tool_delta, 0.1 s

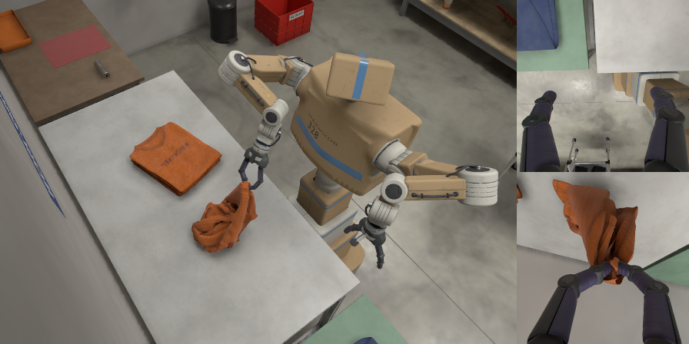R -14 1268 846, -36 82 -44, 82 5 -57, 2, tips 0 5 143, 0 23 145. L 368 1198 562, 0 100 0, -60 0 80, 126, tips 0 75 146, 0 -74 147. Base. Camera 1558, 2 82 58, 100 -3 0

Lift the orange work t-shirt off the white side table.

R474499461494494487498t500524481i500458477 L500500500500500500500
